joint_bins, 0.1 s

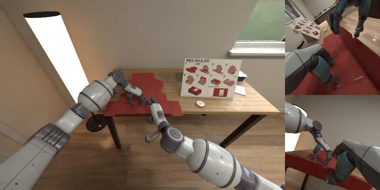R joints 45 42 -54 125 -31 -51 86, 652 -34 868, 63 33 -70, 74 -2 67, 76, tips 21 6 153, 30 102 155, 6 102 155. L joints 73 24 -44 77 75 -78 -52, 779 50 803, -2 1 -100, -9 100 1, 44, tips 21 -27 153, 30 -91 154, 6 -91 154. Torso joints 450. Base. Head 0 43. Camera 211 0 1412, 73 0 -68, 0 -100 0

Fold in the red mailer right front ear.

129 139 130 129 144 133 136 147 128 128 128 128 128 128 128 128 128 128 128 128 128 128 128 128 117 128 128 128 128 128 128 128 128 128 128 128 128 128 128 128
